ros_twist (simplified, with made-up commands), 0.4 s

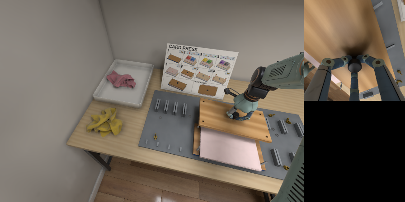R 501 -85 140, 0 0 -100, 49 -87 0, 15, tips 0 -15 145, 13 8 146, -14 8 146. Base. Camera 45 227 738, 60 14 -79, 23 -97 0

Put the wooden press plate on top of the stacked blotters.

twist: {linear: {x: -0.201, y: 0.004, z: -0.001}, angular: {x: 0.00, y: 0.00, z: 0.00}}
gripper: {position: 0.019}
thumb: {thumb_x: 0.000, thumb_y: 0.000, thumb_z: 0.000}
index: {index_x: 0.000, index_y: 0.000, index_z: 0.000}
middle: {middle_x: 0.000, middle_y: 0.000, middle_z: 0.000}
cmd_vel: {linear: {x: 0.000, y: 0.000}, angular: {z: 0.000}}
